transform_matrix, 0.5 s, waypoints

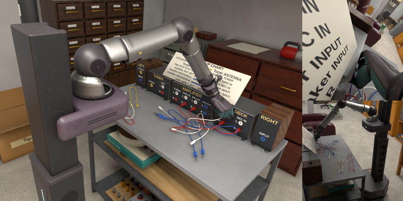R 702 -169 66, 19 2 -98, 7 -100 0, 6, tips 16 32 107, 18 61 109, 6 44 64, -10 43 56, -22 42 51. Base. Camera -329 -666 697, 63 63 -46, 73 -68 6
matrix: 0.979 0.074 0.192 0.702 0.072 -0.997 0.018 -0.169 0.193 -0.004 -0.981 0.066; gripper: 0.006; thumb: 0.016 0.032 0.107; index: 0.018 0.061 0.109; middle: 0.006 0.044 0.064; ring: -0.010 0.043 0.056; little: -0.022 0.042 0.051
base: 0.000 0.000 0.000

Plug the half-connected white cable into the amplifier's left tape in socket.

matrix: 0.959 0.005 0.282 0.675 0.005 -1.000 0.001 -0.170 0.282 0.000 -0.959 0.067; gripper: 0.008; thumb: 0.017 0.031 0.106; index: 0.018 0.063 0.108; middle: 0.006 0.043 0.073; ring: -0.010 0.040 0.066; little: -0.022 0.039 0.059
